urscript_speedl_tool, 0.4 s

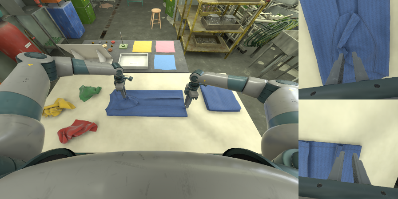R 297 701 379, 0 96 -27, -1 -27 -96, 22. L -210 698 476, -1 100 -8, -1 -8 -100, 22. Base. Head 0 58. Camera 1599, 0 85 53, 100 0 0

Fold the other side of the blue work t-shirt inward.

speedl(in_tool([0.001, 0.001, 0.000, 0.00, 0.02, -0.06]), a=5) # right
rq_move(212) # right
speedl(in_tool([0.006, 0.015, 0.012, 0.06, 0.00, 0.00]), a=5) # left
rq_move(216) # left
set_base([0.000, 0.000, 0.000])
set_head([0.00, 0.00])
